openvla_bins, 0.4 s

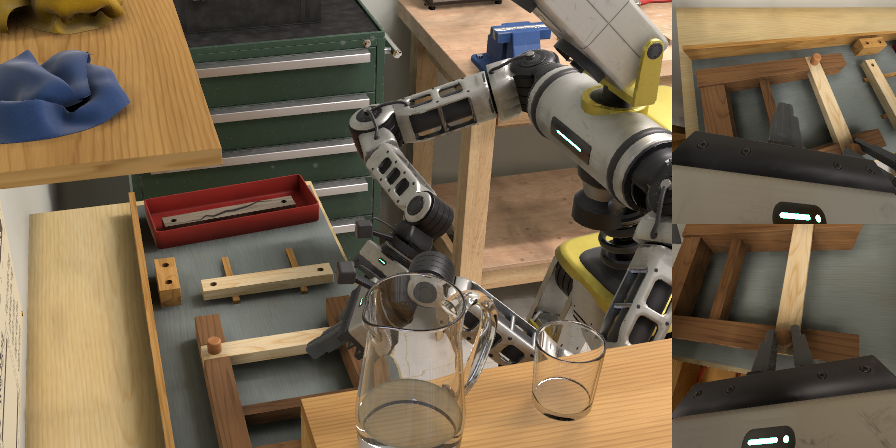R 26 154 1610, -58 81 6, -54 -44 72, 21. L -27 176 1445, -73 49 48, 20 -51 83, 0. Base. Camera 1910, 0 -85 -52

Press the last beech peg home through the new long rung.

129 127 127 128 128 128 106 128 128 128 128 128 128 0 128 128 128
